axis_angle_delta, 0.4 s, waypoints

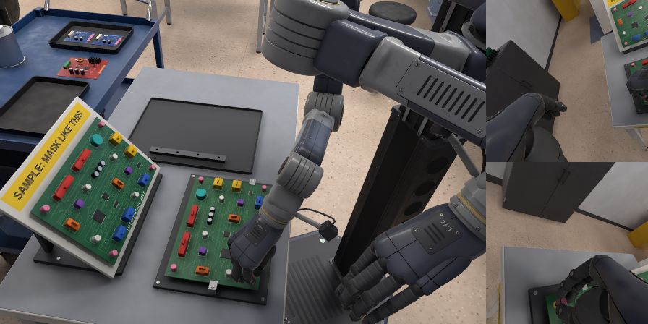R 427 199 54, 0 0 -100, 93 38 0, 5, tips 15 36 124, 24 55 125, 6 56 125, -10 41 61, -21 40 55. L 328 384 307, 0 0 -100, -100 0 0, 96, tips 15 12 123, 21 -106 124, 4 -106 125, -13 -107 122, -28 -104 102. Base. Camera 596 540 751, -26 -66 -70, -94 33 4

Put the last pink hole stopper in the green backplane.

right position: -0.1 -0.1 -0.3; rotation: 0.36 -0.93 -0.02 3.4; gripper: 0.1; thumb: 0.2 1.4 -0.4; index: -0.1 -0.7 -0.2; middle: -0.1 -0.8 -0.3; ring: 0.0 0.2 -0.4; little: 0.0 0.1 -0.3
left position: 0.0 0.0 0.0; rotation: 1.00 0.08 -0.01 0.1
